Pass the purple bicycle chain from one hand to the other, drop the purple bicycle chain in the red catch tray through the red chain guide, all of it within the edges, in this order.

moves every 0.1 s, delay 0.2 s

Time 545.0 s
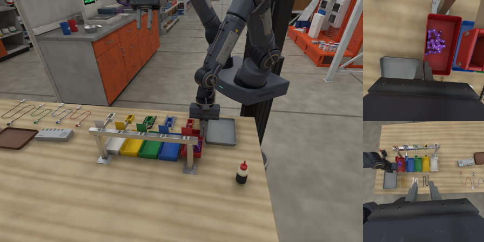C536 R462545468493582443401500512030e508504568 L520633410497599483401500517002e558510445

L521492482
L510496469
L501498460
R500499501 L497499455
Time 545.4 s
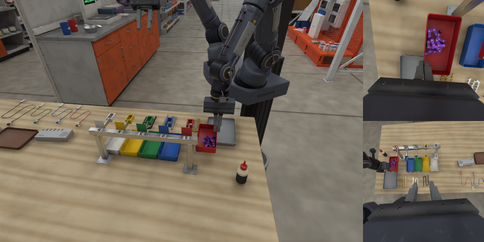C536 R462545469493582443401500512030e508505568 L532627407497599483401500517002e569505445

L496499454
L496499454
L496498455
L496498454
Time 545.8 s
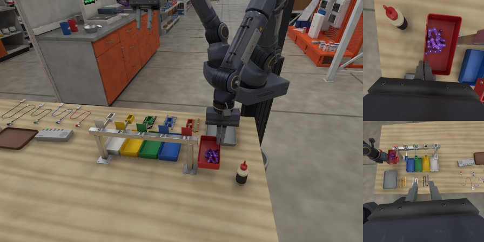C536 R462545468493582443401500512030e508505568 L531627388498599484401501517002e568511437

L496498454
L494499455499501501500
L488499460499503501500
L481499468499505500500
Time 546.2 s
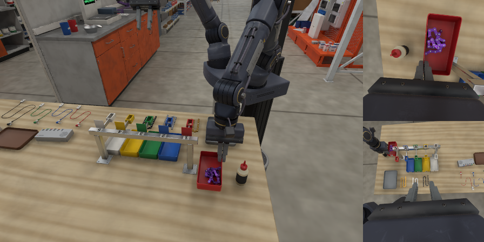C536 R462545468493582443401500512030e508505568 L529627367498599484401500517002e566520427

L475501478499506500500
L473505487499507501500
L481507493499506501500
L491506497
